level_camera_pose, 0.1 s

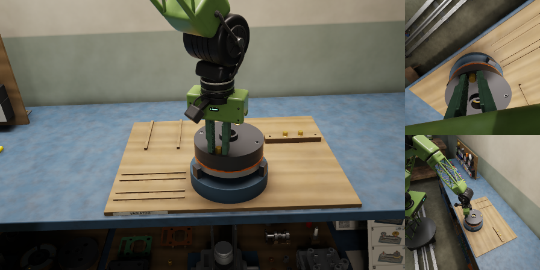R 17 410 613, 0 100 0, -95 0 32, 19. Base. Camera 538, -2 51 86, 100 4 0
R504603403500600500405500532019 B500500500

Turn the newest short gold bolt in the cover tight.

R504603403500600500400500498019
